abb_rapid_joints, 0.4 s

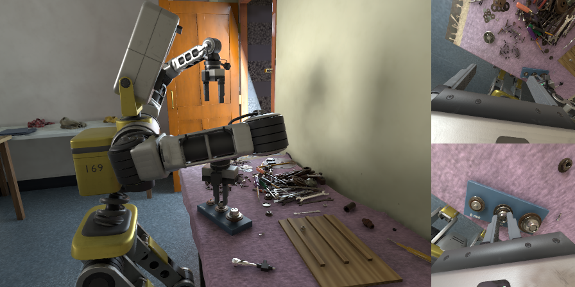R joints 102 19 -105 124 -87 75 -134, 292 -26 62, 0 0 -100, 83 -55 0, 18. L joints 157 51 -121 98 -48 110 -119, 340 271 373, 0 0 -100, 31 -95 0, 110. Torso joints 351. Base. Camera 119 -818 472, 19 95 -25, 98 -21 -4
T_ROB_R: MoveAbsJ [102.0,19.3,-105.1,123.7,-86.6,74.6,-134.0], vmax, fine, tool0;
T_ROB_R: g_MoveTo 17.8;
T_ROB_L: MoveAbsJ [157.4,51.2,-120.6,98.3,-47.5,109.8,-118.7], vmax, fine, tool0;
T_ROB_L: g_MoveTo 110.0;
Set_torso [350.8];
Set_base [0.0,0.0,0.0];

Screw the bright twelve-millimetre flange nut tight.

T_ROB_R: MoveAbsJ [103.4,18.9,-106.2,123.7,-85.7,73.2,-105.9], vmax, fine, tool0;
T_ROB_R: g_MoveTo 0.0;
T_ROB_L: MoveAbsJ [157.4,51.0,-120.6,98.1,-47.5,109.8,-118.7], vmax, fine, tool0;
Set_base [-0.2,0.0,0.0];
